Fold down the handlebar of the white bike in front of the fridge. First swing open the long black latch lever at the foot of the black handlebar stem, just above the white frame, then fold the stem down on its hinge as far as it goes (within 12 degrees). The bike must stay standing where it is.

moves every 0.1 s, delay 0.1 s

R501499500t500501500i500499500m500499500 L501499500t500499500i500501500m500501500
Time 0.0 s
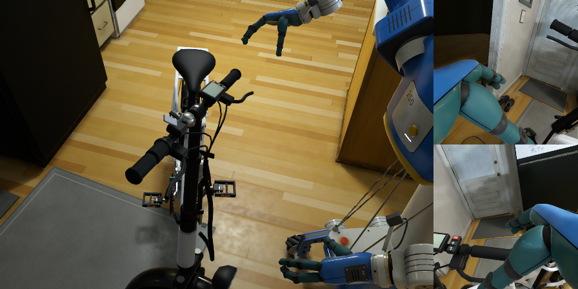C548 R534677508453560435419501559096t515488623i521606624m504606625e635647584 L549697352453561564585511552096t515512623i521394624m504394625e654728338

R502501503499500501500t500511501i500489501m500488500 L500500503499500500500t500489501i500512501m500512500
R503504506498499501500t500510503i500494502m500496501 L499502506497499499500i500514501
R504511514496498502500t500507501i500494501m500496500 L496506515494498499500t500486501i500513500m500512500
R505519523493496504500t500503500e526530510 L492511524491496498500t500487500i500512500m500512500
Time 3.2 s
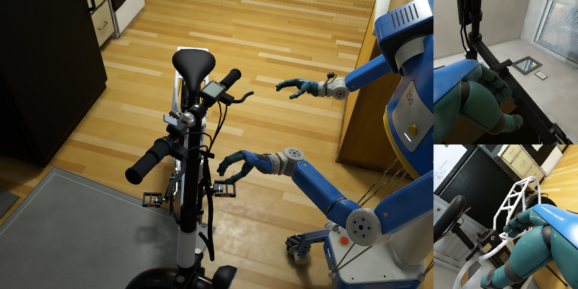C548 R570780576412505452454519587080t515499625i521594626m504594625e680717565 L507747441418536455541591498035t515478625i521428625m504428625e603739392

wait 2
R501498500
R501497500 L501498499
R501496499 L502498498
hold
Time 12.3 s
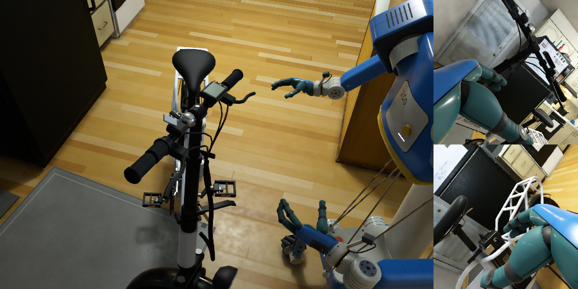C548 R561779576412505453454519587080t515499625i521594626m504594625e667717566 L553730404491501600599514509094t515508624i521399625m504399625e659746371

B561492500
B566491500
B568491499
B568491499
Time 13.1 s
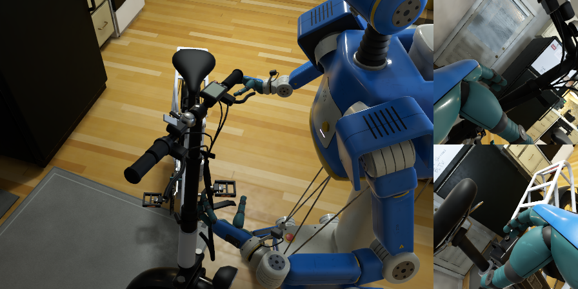C548 R511780580412505453455520587080t515499625i521594626m504594625e621717569 L503730408491502600599513509094t515508624i521399625m504399625e612746374

B536495500
B525497500
B513498500
L504498499500500500500
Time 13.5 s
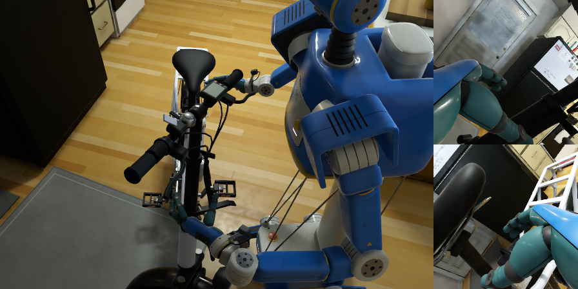C548 R494780581412505453455520587080t515499625i521594626m504594625e604717570 L485730409491502600599513509094t515508624i521399625m504399625e595746375

hold
hold
hold
hold
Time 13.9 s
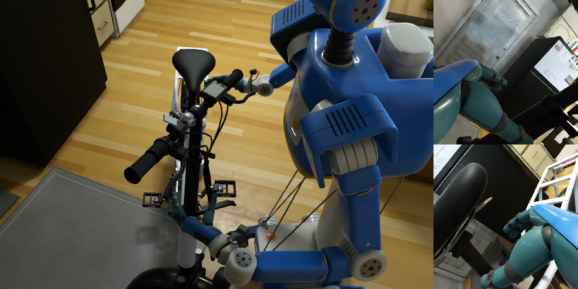C548 R495780581412505453455519587080t515499625i521594626m504594625e604717570 L486730409491502600599513508094t515508624i521399625m504399625e595746375

R492499496 L500500506
R485499492 L502500514
R474500487 L502500525
R468501484 L501501532500501499500
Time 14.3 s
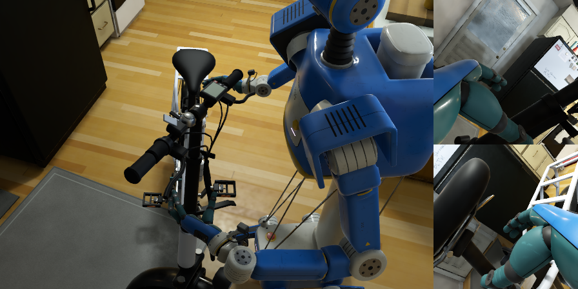C548 R491780579412505453455519587080t515499625i521594626m504594625e601720569 L486731413491502600599513509094t515508624i521399625m504399625e595746377

R464501482500501500500 L499501537
R465500482t500504500i500496500m500495500 L498500536t500495500i500506500m500506500
R469500483 L496499532t500493501i500504501m500501500
R473500485t500509500i500491500m500490500 L495499526t500488502i500508501m500504500
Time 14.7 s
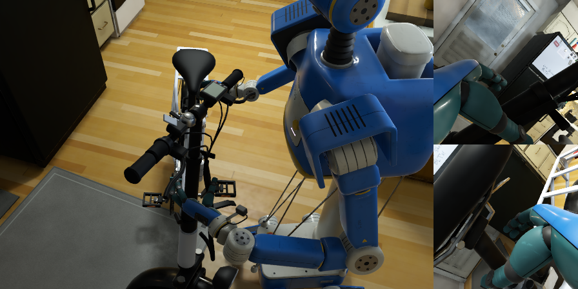C548 R478781574411505454456520587079t515500625i521593626m504594625e597727565 L486731426492502600599512508091t515507625i521401626m504400625e595748381

R480500489t500511500i500489500m500488500 L494499520t500493500i500508500m500510500
R485500492t500510500i500489500m500488500 L494499517t500502499i500508499m500512500
R491501497t500510500i500489500m500488500 L494499515i500507499m500512500
Rt500510500i500489500m500493500 L495499513i500509499m500512500
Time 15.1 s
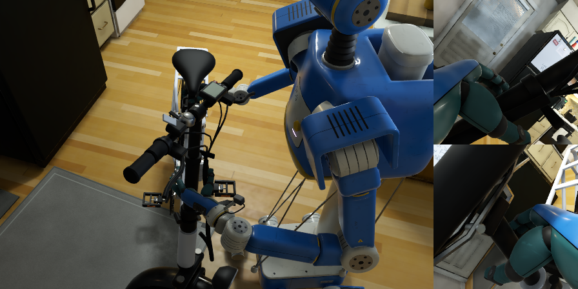C548 R469780567411505454455519587052t515512625i521580626m504579626e591733561 L484731433492502600599512507077t515504624i521412626m504412625e592749383

R498502502t500509500i500494500m500494500 Li500511500m500512500
Rt500499500i500499500m500499500 Lt501489502i500502500m500501500
Rt500507499i500493499m500494499 Lt501478501i500506499m500502499
Rt500504500i500494500m500495500 Lt501497501i500505500m500505500
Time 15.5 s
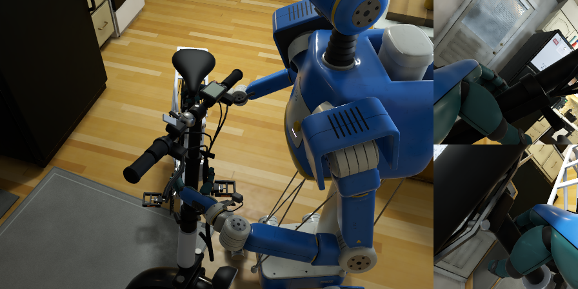C548 R469780567411505454455519588038t515519625i521573626m504572626e591733560 L484731433493502600599512507068t514504624i521420625m504421625e592749383

R499501503t500505500m500495500 Li500505500m500505500
Rt500504500i500496500m500495500 Li500504500m500504500
Rt500505500i500494500m500495500 L496500508i500505500m500505500
Rt500505500m500495500
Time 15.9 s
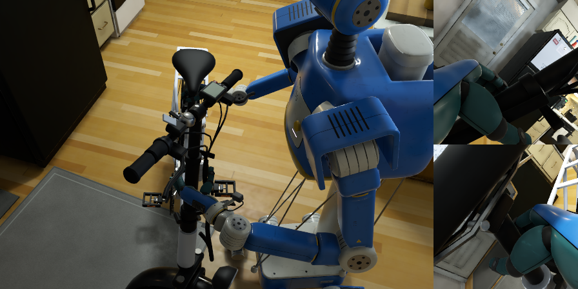C548 R468780567411505454456519587025t516525625i521565625m504565625e591733561 L484731434492502600599512507064t515506624i521426625m504426625e592749383

Rt499505500i500495500m500495500 Li500499500m500505500
Rt499505500i500494500m500495500 Lt500485502i500506499m500503499
Rt500505500i500494500m500495500 Lt501471501i500515496m500507497
Rt500505500i500494500m500495500 Lt502457498i499523493m500511496
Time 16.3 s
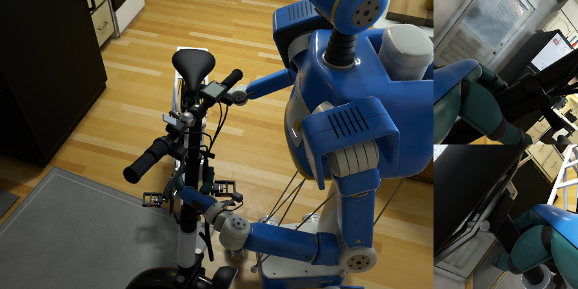C548 R469780567411505454456519587012t515532625i521558626m504559625e591733561 L484731434492502600599512508059t515503624i521428625m504429625e592749383

Rt500505500i500499500m500495500 Lt502460496i499524493m501513496
R499501502t500505500i500499499m500495500 Lt502464494i499526492m501515496
Rt500506498i500493498m500498499 Lt502468493i499529491m501517495
Rt502519492i499484494m500495496 Lt502470493i499530491m500518495
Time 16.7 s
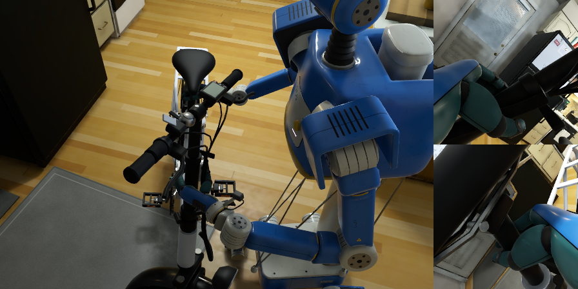C548 R468780568412505454455519587005t515535625i521557626m504553626e591733561 L484731434490502599599512510036t516482623i521430625m504432625e593749384

Rt504530485i498477490m500492495 Lt502472493i500531490m500519494
Rt504532483i497476488m501492495 Lt501473493i501532489m501520493
Rt503529486 Lt501473493i498533488m501520493
Rt503527487m500497498 Lt500473494i496534488m501520493
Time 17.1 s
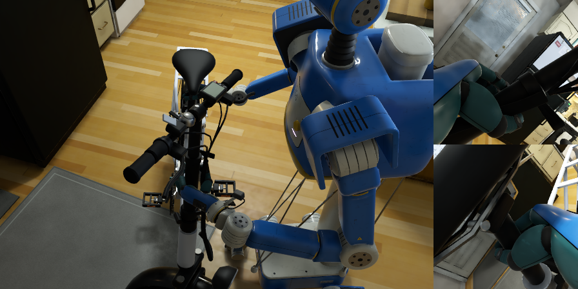C548 R468780567411505454455520587000t516542622i521552624m505547621e591734560 L484731435489502599599512511028t518477621i520432626m503435626e593749385

Li500535487m502521492
Rm500498499 Lt500472493i496535487
L498499504500504500500t500471492i497536486m502521491
hold
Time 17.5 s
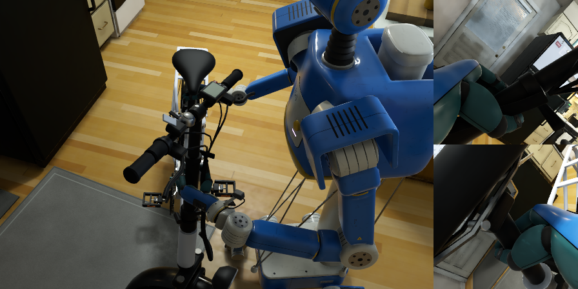C548 R468780567411505454456520587000t516541622i522551624m504546621e591734560 L483731435488502599599513511027t519477622i521433627m505437628e593749385

Lt500470492
Li498536485m499521490
Li498537485m499522490
Li498537485
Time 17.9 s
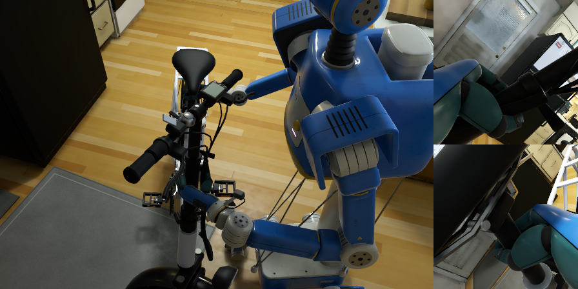C548 R468781567411505454456520587000t516541622i522551624m505546621e591734560 L483731435488501599598513512026t518477622i521433628m501438628e594749386

L496500504500504498500t501469491
L495499503500504497500i498538485m506521490
L491497501501504495500
L486495500502503493500
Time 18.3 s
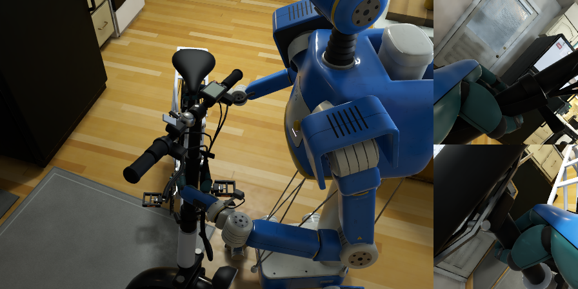C548 R468780567411505454456520587000t516541622i522551624m505546621e590734560 L483731434488500599599510512026t517479622i522435628m502440628e593749385

L480493497504502490500m503521490
L476491494506501487500
L472491490507501485500t502465491
L469493487507500483500i496536485
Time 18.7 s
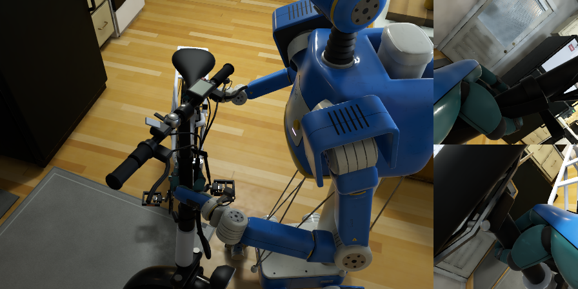C548 R468780568411505454456520587000t516541622i522552624m505546621e590734560 L476729434484495599599494515026t515480622i522436628m499441629e588750382

Rt502527487i497480490m500497498 L467495484508500481500
L467497483508499481500i496537484
L468500483509499481500
L469502482509500481500m506521489
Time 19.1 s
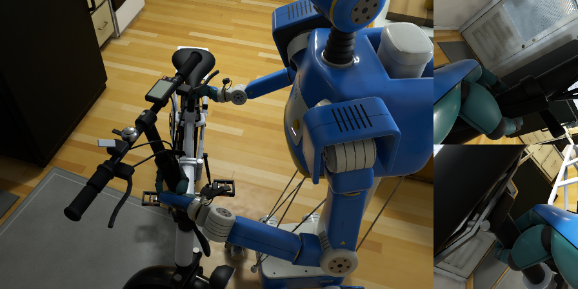C548 R468781568411505454456520587000t516541622i522551624m505546620e590734560 L464727429476489596593468519026t516480622i522435628m499441629e577750379

L470505482509500481500e469498494
L471507481509500481500
L474510482510499482500t502465490
L476511482510500482500t502465490
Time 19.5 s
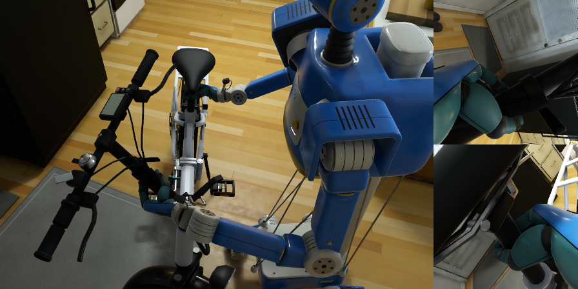C548 R468781568411505454456520587000t516541622i522551624m505546620e591733560 L451730423467486593580443520026t517479622i522434628m499441629e567749379

L478513482511500482500
Ri497481491m500496498 L480514482511499482500i496539484
L482515483511499483500
L485516484511499484500m506522489
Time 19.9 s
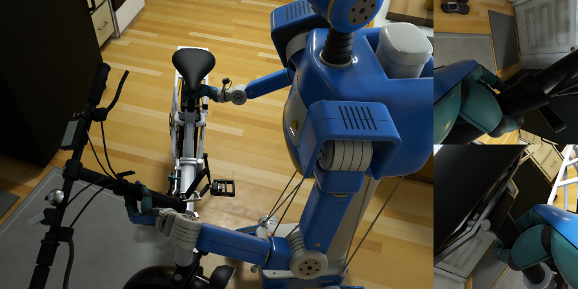C548 R468781568411505454456520588000t516541622i522551624m505545620e591733560 L441737417458486590561423517025t518477622i522432629m499440629e558748377

L487517485512499484500m506523489
L489517485512498484500t500467490i496542483
L491517486512498485500
Rt501526487m500496497 L493516487512497486500t499467489m503525488
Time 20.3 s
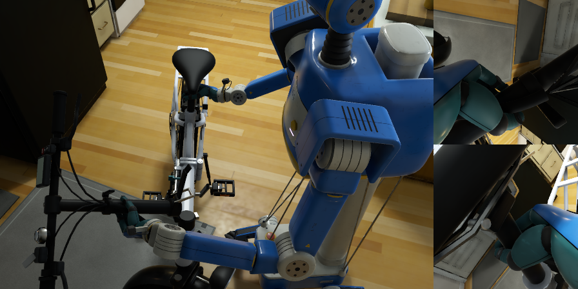C548 R467781568411506454456520588000t516542622i522551624m505545620e591733560 L433747412450489586538408510026t521475623i523430629m503438630e550745375

L494516488512496486500i495544483
L496516488512495486500m503526487
L497516489512495486500i495545483
Rt501525488 L499516490512495487500m504527487
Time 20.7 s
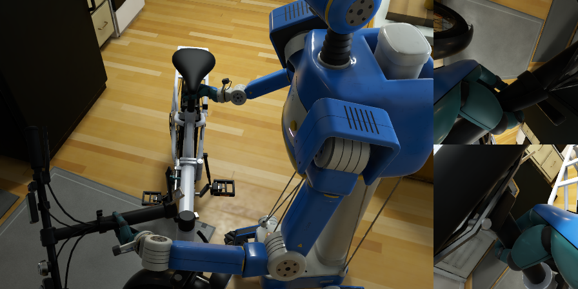C548 R467781568411506454456520588000t516542622i522551624m504544619e591733560 L430757408444493583516401503026t521474623i523429629m502437630e546744375

L499515491512495487500
L500516491512494487500
L502516491512494487500
L503514492511493487500
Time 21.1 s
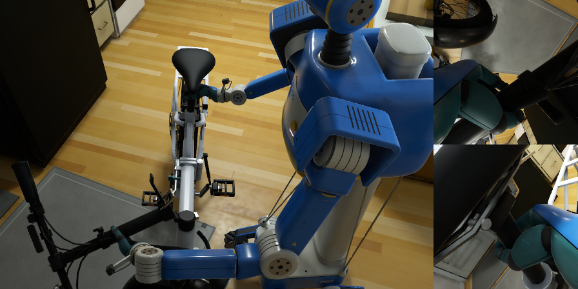C548 R467781568411505454456520587000t516542622i522551624m504544619e591733560 L429770404438500578488401490026t521474623i524428629m503437631e540741375

Rt500524489m501496497 L504514493511493487500
L505515493511493487500
L506516494511493487500
L508517494511492487500
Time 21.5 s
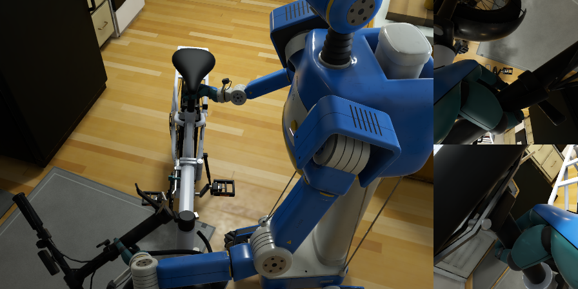C548 R467781568411505454456520587000t516542622i522551624m504544619e591733561 L431782402434508575465409479026t521474622i524428629m503437631e536739376

L509517495511492486500
L510517495510492486500
Rm501495496 L512516496510492486500i494547482
L513516497510492487500
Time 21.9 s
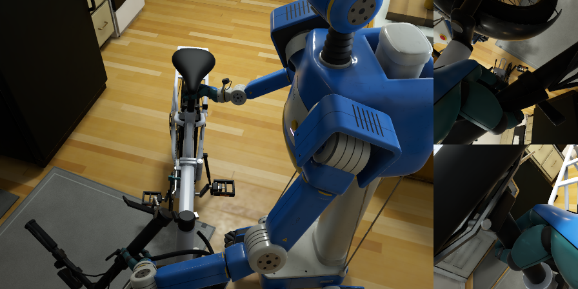C548 R467781568411505454456520587000t516542622i522551624m504544619e591733561 L435791402433516572447421469026t521474622i524428629m503437631e533738376

L513514497509492489500
Rm499497498 L512511497508492490500
Rt500526488i497480490m499501502 L509507497507492493500
Rt500525488m499500501 L506504497506493495500
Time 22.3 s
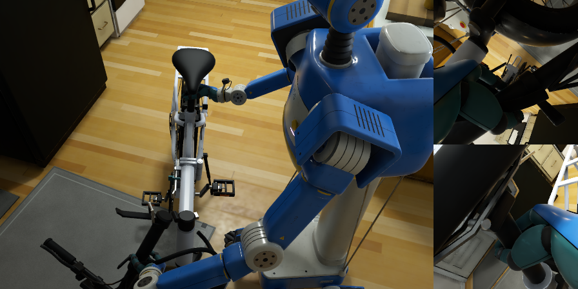C548 R467781568411505454456520587000t516542622i522551624m504544619e591733561 L442800402433525570433439458026t521474622i524428629m503437631e530737378

Rm500498499 L504501497504494498500
L502500496503494500500t499468489
L502500496
L502500496
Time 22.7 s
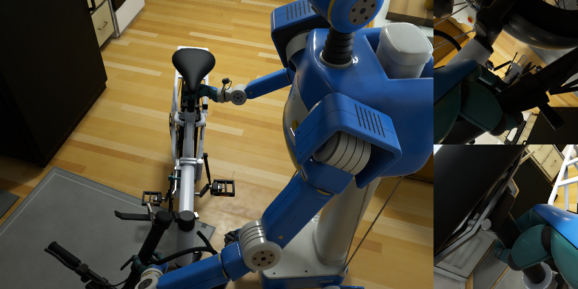C548 R467781568411505454456520587000t516542622i522551624m504544619e591733561 L442800403433526570431443456026t519475623i524430629m503437631e529736378

hold
Rt499524489m501497498
hold
Rt499513495i498490496m500498499 L502502496t500471491i495539486m502519492
Rt500501500i500499500m499500500 Lt498490499i497515497m501503495
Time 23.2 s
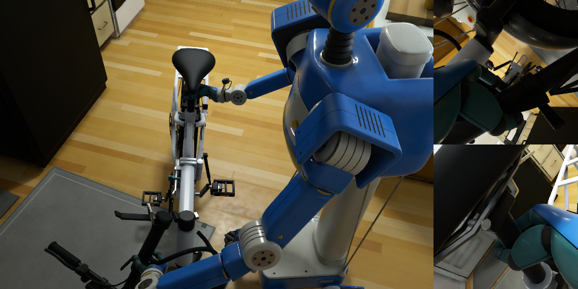C548 R467781568411505454456520587000t516542622i522551624m505544619e590733561 L442801403433526570431443456026t519476623i524430629m503437631e529736378

Rt500498500i500502500m499502500 Lt497512502i498490498m500481496
Rt500497500i501503500m499505501 L502502497t497518502i499486497m500476495
Rt499489500i500512500m498516503 Lt498519501i499482495m501479495
Rt499472501i501525500m499528504 Lt498513500i499485496m502487498
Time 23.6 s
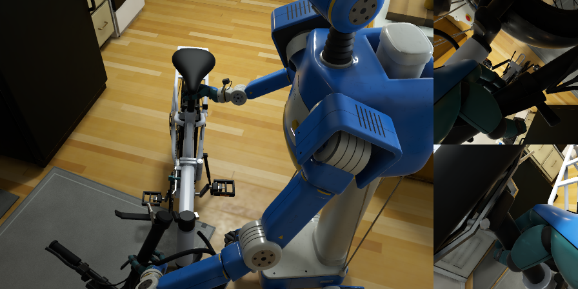C548 R468781568411505454456520587002t516536622i522557625m503551620e591733561 L442801402432525568433442454064t515495624i522416626m503415626e529736378

Rt499472501i499526500m500526504 L505502499t499507500i499493499m501495500
Rt499483501i499517500m502519503 Lt499503500i500500501
Rm502511501 Lt499500500m500501500
Rm501506501 Lt500497500
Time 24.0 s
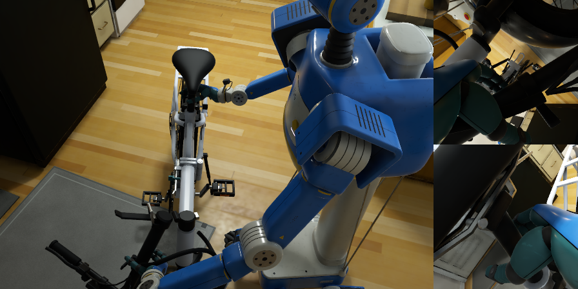C548 R468781568411505454456520587054t515511624i522582625m504579625e591733561 L442801402431525568433442453078t515503624i521410626m504410626e530737378

Lt500495501i500501500
Lt500495501
Lt500494501
Lt500493501
R502498500t500489500i499511500m500512500 L505501498t500505501i500489500m500489500
R504498501t500488500i499512500m500513500 L506500496t500507500
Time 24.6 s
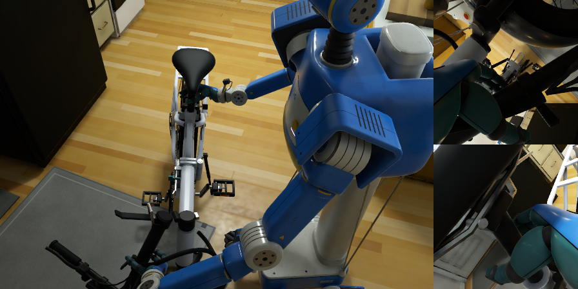C548 R468781568411505454456520587060t515509624i521584625m504584626e591733561 L441800402431524568434442453078t515502624i521408626m504408625e530737378

R507498503 L507499493t500506500
R510498504i500504500 L510497489
R516497507 L513494485
R521497510 L516491481501499501500
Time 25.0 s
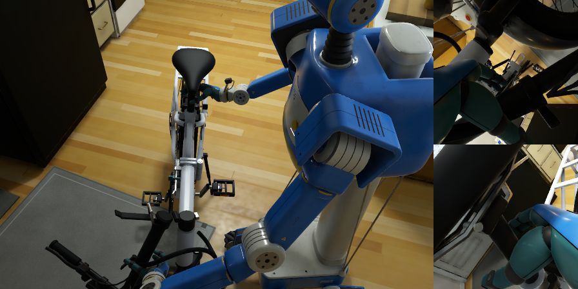C548 R471781570411505454456520587080t515499624i521594625m504594625e593731562 L444800398430525568434442453093t515509624i521400626m504400625e533738376

R527497513 L520490478t500498500
R530497515 L523489476
R533497516 L526490474
R533496516 L526490475
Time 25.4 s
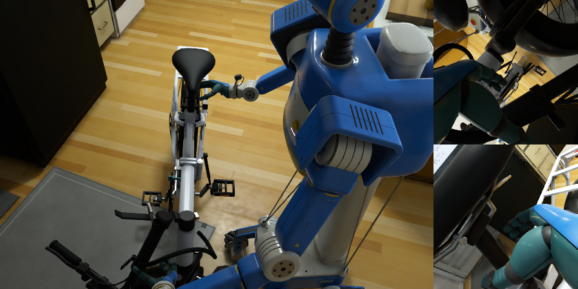C548 R483780576411505454456520587080t515499624i521595625m504594625e599724567 L452796389430524567434442452091t515506624i521400626m504400625e543741371

R529497514 L524491477
R524497512 L519492482
R517498509 L514495487
R511498506 L508496492
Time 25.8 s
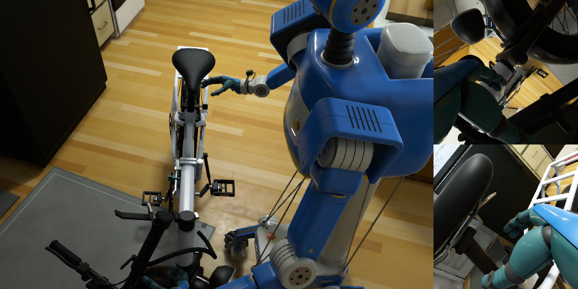C548 R493780581411505454456520587080t515499624i521595625m504594625e603718570 L460793382430524567434442452091t515507624i521400626m504400625e550742367

L505498496
R502499500
hold
hold
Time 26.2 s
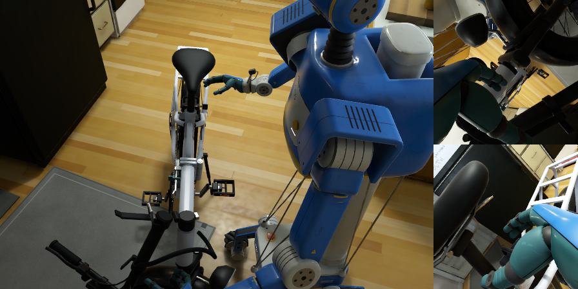C548 R494780582411505454456520587080t515499624i521595625m504594625e603717570 L461793381430524567434442452091t515506624i521400626m504400625e551742367

R501499500
hold
hold
hold
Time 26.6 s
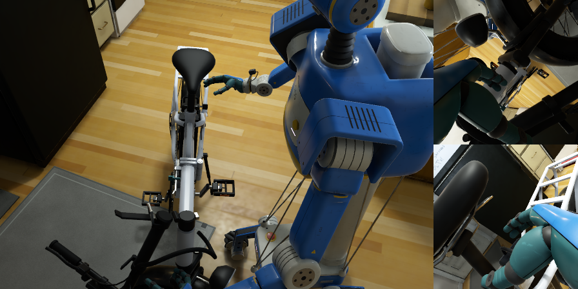C548 R494780582411505454456520587080t515499624i521595625m504594625e603717570 L461793381430524567434442452091t515506624i521400626m504400625e551742367

hold
hold
hold
hold
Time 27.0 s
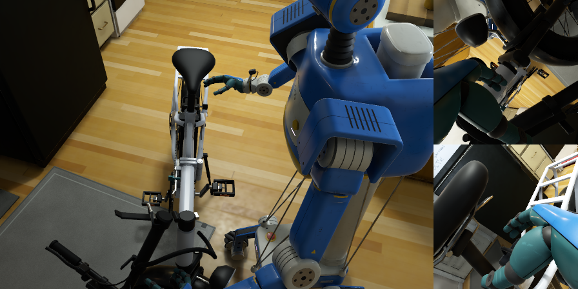C548 R494780582411505454456520587080t515499624i521595625m504594625e603717570 L461793381430524567434442452091t515506624i521400626m504400625e551742367

done
